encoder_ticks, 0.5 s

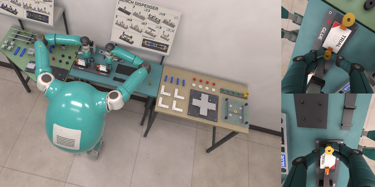R joints 110 55 -71 107 -84 92 70, 469 -90 860, -5 -1 -100, -99 -12 5, 15, tips 0 -16 145, 12 15 146, -12 18 146. L joints 114 58 -76 108 -81 87 100, 468 95 862, -5 -2 -100, 90 42 -5, 15, tips 0 16 144, 12 -17 146, -12 -16 146. Torso joints 371. Base. Camera -600 -367 2462, 49 -1 -87, 21 -97 13
3302,2669,1242,3260,1090,3100,2843,15,0,-16,145,12,15,146,-12,18,146,3342,2708,1187,3279,1123,3037,3191,15,0,16,144,12,-17,146,-12,-16,146,371,0,0,2048

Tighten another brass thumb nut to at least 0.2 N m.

3304,2699,1232,3288,1094,3052,3548,1,0,-9,142,12,9,144,-12,10,144,3336,2688,1196,3269,1114,3067,2748,0,0,1,138,12,-5,142,-12,-5,142,372,0,0,2048
